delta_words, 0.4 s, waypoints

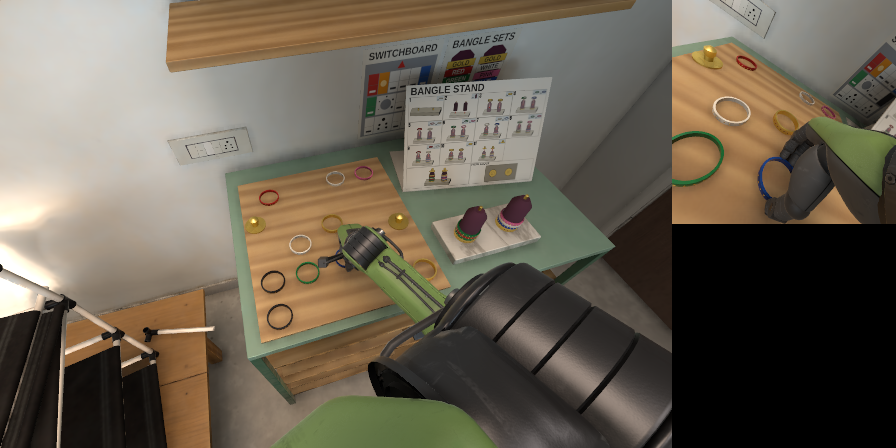R 27 684 412, 0 100 1, -12 -1 99, 54, tips 15 12 124, 21 81 126, 4 80 125, -13 76 121. Base. Head -37 53. Camera 707, 0 80 60, 100 0 0

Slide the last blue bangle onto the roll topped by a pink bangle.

R right 30 up 37 away 2 tipaway 0 close 14t501507500i500495499m500498500r500500500 B500500500
